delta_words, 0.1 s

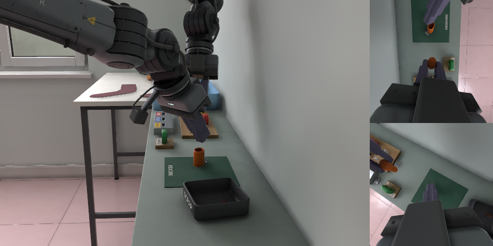R 35 218 694, 41 83 38, 68 0 -73, 0. L 28 191 821, -5 92 -40, -99 0 13, 20. Base. Camera 1110, 0 27 96, 100 0 0

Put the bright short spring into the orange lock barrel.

R right 0 ccw 2 open 37 L right 0 close 20 B500500500
